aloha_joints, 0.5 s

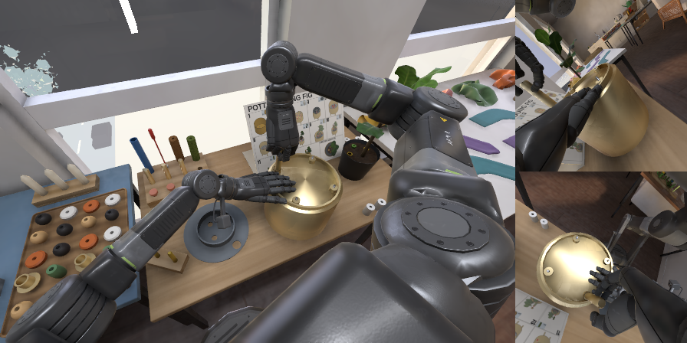R joints 70 70 -59 109 97 -109 -122, 373 -376 276, 40 -14 -91, -86 29 -42, 26, tips 15 27 124, 24 68 125, 6 68 125, -10 40 66, -21 40 59. L joints 54 -10 -76 67 86 -49 -50, 323 -286 125, -8 -30 -95, 29 91 -31, 30, tips 56 -104 75, 27 -143 97, 4 -154 101, -18 -144 98, -39 -123 85. Torso joints 312. Base. Head -38 48. Camera 65 -50 680, 51 -41 -76, -62 -79 2
[0.945, -0.179, -1.332, 1.166, 1.509, -0.863, -0.875, 0.31, 0.056, -0.104, 0.075, 0.027, -0.143, 0.097, 0.004, -0.154, 0.101, -0.018, -0.144, 0.098, -0.039, -0.123, 0.085, 1.221, 1.219, -1.031, 1.903, 1.687, -1.905, -2.121, 0.27, 0.015, 0.027, 0.124, 0.024, 0.068, 0.125, 0.006, 0.068, 0.125, -0.010, 0.040, 0.066, -0.021, 0.040, 0.059, 0.312, 0.000, 0.000, 0.000, -0.663, 0.837]

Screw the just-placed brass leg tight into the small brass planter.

[0.965, -0.200, -1.363, 1.133, 1.479, -0.886, -0.830, 0.16, 0.043, -0.108, 0.074, 0.026, -0.137, 0.102, 0.006, -0.137, 0.117, -0.017, -0.142, 0.101, -0.040, -0.122, 0.086, 1.220, 1.217, -1.030, 1.900, 1.683, -1.912, -2.160, 0.19, 0.015, 0.034, 0.125, 0.023, 0.067, 0.125, 0.006, 0.066, 0.126, -0.010, 0.040, 0.066, -0.021, 0.040, 0.059, 0.312, 0.000, 0.000, 0.000, -0.663, 0.837]
